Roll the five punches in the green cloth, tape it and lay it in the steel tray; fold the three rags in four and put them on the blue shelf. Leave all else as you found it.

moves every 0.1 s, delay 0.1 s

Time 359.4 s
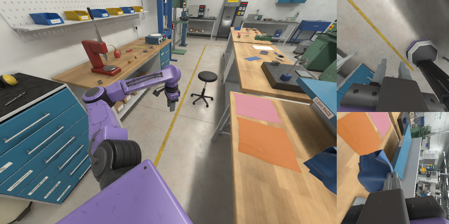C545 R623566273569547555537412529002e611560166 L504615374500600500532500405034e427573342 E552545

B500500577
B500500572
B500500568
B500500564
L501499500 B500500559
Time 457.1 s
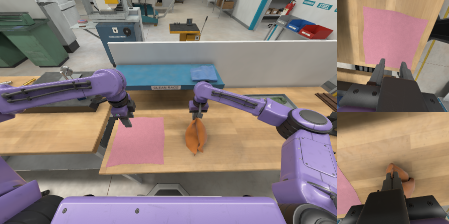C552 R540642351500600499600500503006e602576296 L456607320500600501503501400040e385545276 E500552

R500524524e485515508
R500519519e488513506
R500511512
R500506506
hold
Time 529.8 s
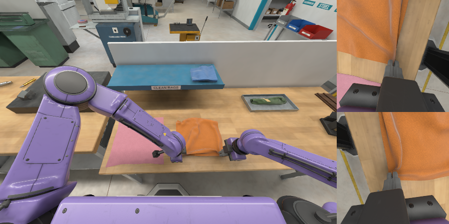C552 R571653298483598510497489599002e634570235 L513653296516598511503510401004e442545304 E500552

R500502499500500499500 L499502498
hold
R500500500
hold
hold
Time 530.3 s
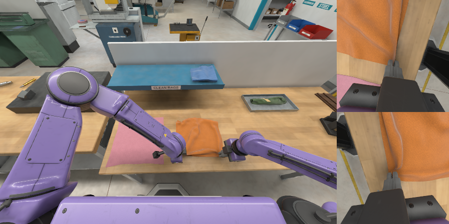C552 R571654298483598510497489599002e635570236 L513654296516598511503510401004e442546304 E500552

R500500500500500500527 L499500499500500500526
hold
hold
hold
hold
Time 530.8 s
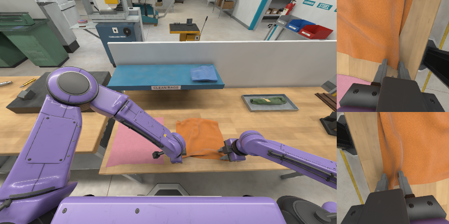C552 R571654298483598510497489599029e635570236 L513654296516598511503510401030e442546304 E500552

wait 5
R500493500499500499500 L499493500499500501500
R501486501 L499486501
R502477504497500498500 L497476504497500502500
R504471507496500497500 L495471508497500502500
R506470513496500497500 L492469514496500502500e477490495
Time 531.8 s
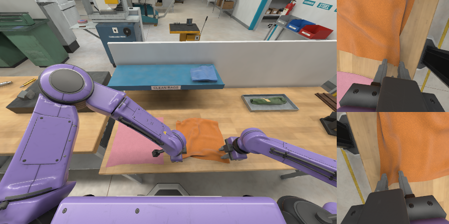C552 R572647299486599507497492600029e634570236 L512647297514599508503508400030e439542302 E500552

R508471519496500497500 L490471519496500502500e474494496
R511473524496500497500 L487473523496500503500e474497497
R512474526496500497500 L486475525496500503500
R513476527496500497500 L485476526496500503500
R512477526497500497500 L486477526496500503500
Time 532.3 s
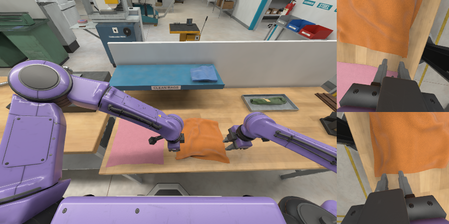C552 R576638307489599503497497600029e634572241 L508638305511599503503503400030e429540301 E500552

R511480523497500498500 L488480522
R508484518498500498500 L491484517498500502500
R505490511 L494490510
L497495505
hold
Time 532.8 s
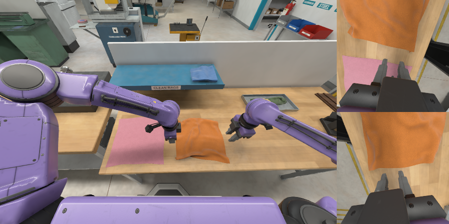C552 R579632314491600500497500600029e634574247 L504632311509600500503500400030e425539299 E500552

hold
hold
R498504504500501499514 L504505504500500501514
R496509507 L510509509
R493516512500501498500 L518516515500500502500
R492522516500501497500 L524521519500501503500e531520512
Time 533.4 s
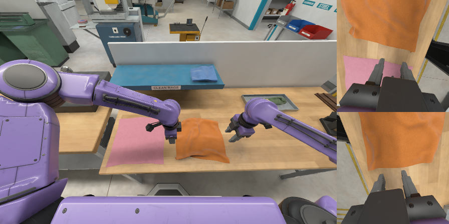C552 R578634316493600500497500600043e633575250 L507634314508600500503500400044e429541301 E500552

R490525519500501496500 L527524522500501504500
R490526520500501496500 L529526523500501504500
R489526520500501496500e490521526 L529526523500501504500
R489526519500501496500e489520525 L529528522500501503500
R490530516501501497500 L525531519500501503500
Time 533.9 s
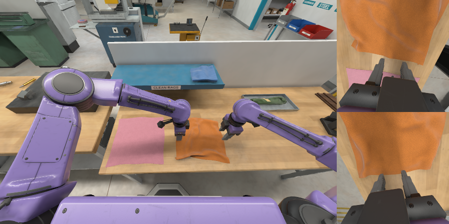C552 R574644323498600499499501600043e630582260 L517644323502600499502499400044e444550305 E500552

R492533513501501497500 L520534515
R495532509 L512532509
R497527504 L506526505e511519502
R499517501 L502517502e504514502
hold
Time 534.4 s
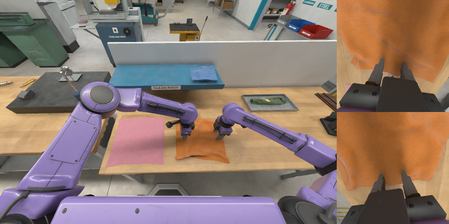C552 R572655327500600500500500600043e627587265 L522654326500600499501499400044e452560306 E500552

R500503500
hold
hold
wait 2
R500501500 L500501500
L500502500
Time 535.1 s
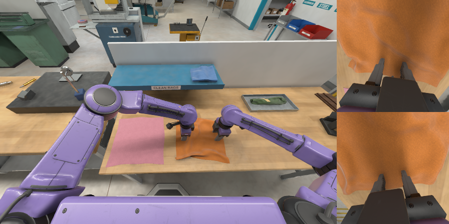C552 R572656327500600500500500600043e627587265 L523656327500600500501500400044e452561307 E500552

R500502500 L500504500
R500503500 L500504500
L500504500
R499502500 L500504500
hold
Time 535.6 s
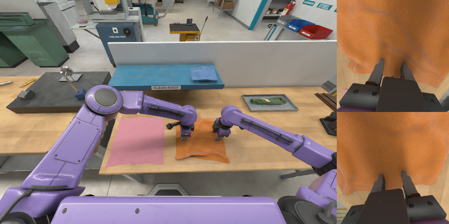C552 R572657327500600500500500600043e627588265 L523657327500600500501500400044e452561307 E500552

R500502500
R500502500
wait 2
R500502500500500500497 L500504500500500500497
L500503500
R500503500500500500497 L500503500500500500497
hold
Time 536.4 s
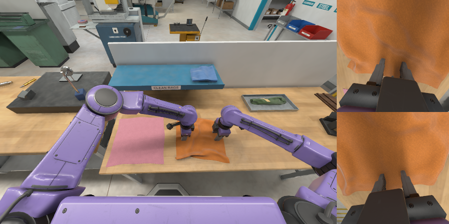C552 R572657327500600500500500600038e627588265 L523657327500600500501500400038e452561307 E500552

R500503501499500500497 L499503500500500500497
hold
R500502501500500500497 L499503500500500500497
hold
R500503500500500500497 L500503501500500500497
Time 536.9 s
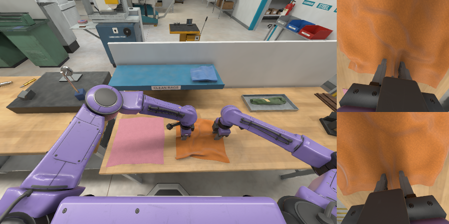C552 R572657327500600500500500600030e627588265 L523657327500600500501500400030e452561307 E500552

hold
R500502500499500500497 L500503501500500500497
hold
R500503500500500500497 L500503501500500500497
hold
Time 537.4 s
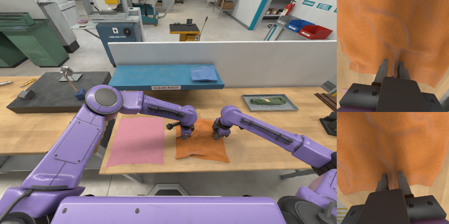C552 R572657327500600500500500600024e627588265 L523657327500600500501500400025e452561307 E500552

R500503500500500500497 L499503500500500500497
hold
R501502501499500500497 L500503501499500500497
hold
R500503501500500500497 L500503501500500501497
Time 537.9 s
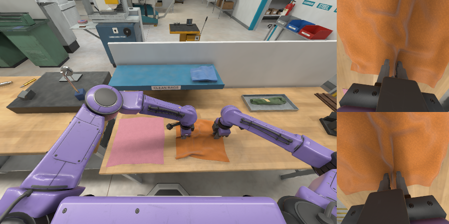C552 R572657327500600500500500600016e627587265 L523657327500600500501500400017e452561307 E500552

hold
R500503500500500500497 L500503500500500500497
hold
R500503500500500500497 L499503500499500500497
hold
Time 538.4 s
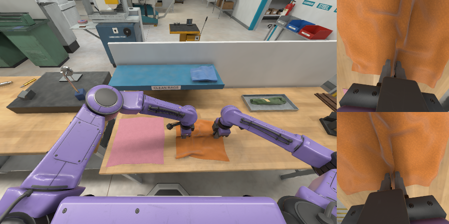C552 R572657327500600500500500600011e627587265 L523657327500600500501500400012e452561307 E500552

R501503500500500500497 L500503500500500500497
hold
R500502500499500500497 L500503501500500500497
hold
R500503501 L500503502500500500497
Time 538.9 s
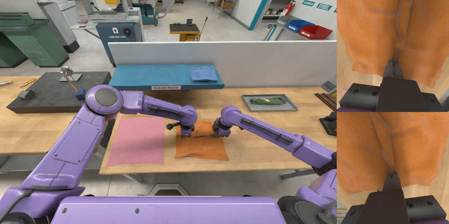C552 R572657327500600500500500600002e627587265 L523657327500600500501500400005e453561307 E500552

hold
L499503501
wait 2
L499504501500500500507
hold
L499503501
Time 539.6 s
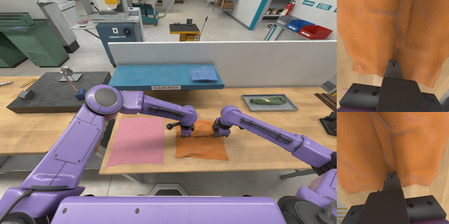C552 R572657327500600500500500600002e627587266 L523657327500600500501500400002e452561307 E500552

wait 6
L499504501
hold
hold
L499503501
hold
hold
R500495501 L500496502
R500487502 L500487503499500501500
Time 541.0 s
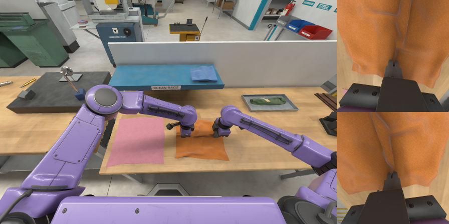C552 R572656327500600500500500600002e627587265 L523657327500600500501500400002e452561307 E500552

R500475504 L500475504
R500465505501500501500 L500464504
R500459509502498501500 L499459506501499501500e493478496
R499458514503497501500 L498458508503497501500e493477495
R499459519505496500500 L498459512505496501500e493476494
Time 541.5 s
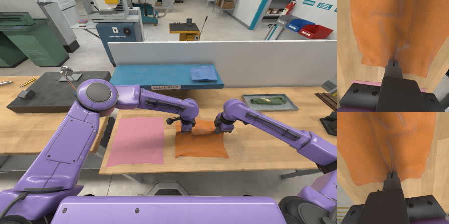C552 R572644330499600501498499600002e627583266 L522644329499600501502501400002e450554306 E500552

R498461523505495500500 L497461514506495500500
R496463526506494500500 L495463516506494500500
R493465527506494500500e492498516 L492465516506494500500
R489467529506493501500 L489467517506493501500
R486470531506493501500 L486469519506493501500
